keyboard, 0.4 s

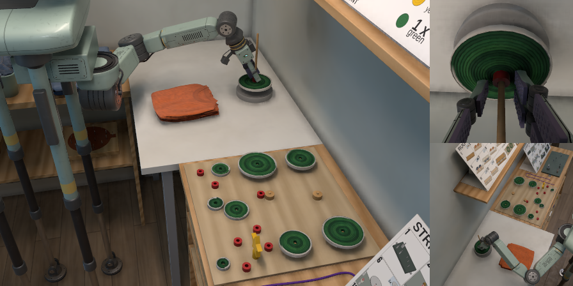R 154 842 1559, 45 88 12, -27 0 96, 34. Base. Camera 1728, 0 60 80, 100 0 0

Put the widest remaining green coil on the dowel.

> a10 r5 s3
